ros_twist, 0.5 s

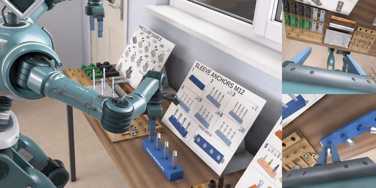R 453 -261 838, -1 0 -100, -26 -96 0, 14. L 401 253 1089, 0 0 -100, 0 -100 0, 110. Base. Camera -84 -1330 1547, 38 82 -42, 92 -40 4

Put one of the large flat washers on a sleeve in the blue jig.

right_twist: {linear: {x: 0.000, y: 0.000, z: 0.000}, angular: {x: 0.00, y: 0.00, z: 0.00}}
right_gripper: {position: 0.032}
left_twist: {linear: {x: 0.000, y: 0.000, z: 0.000}, angular: {x: 0.00, y: 0.00, z: 0.00}}
left_gripper: {position: 0.110}
cmd_vel: {linear: {x: 0.000, y: 0.000}, angular: {z: 0.000}}
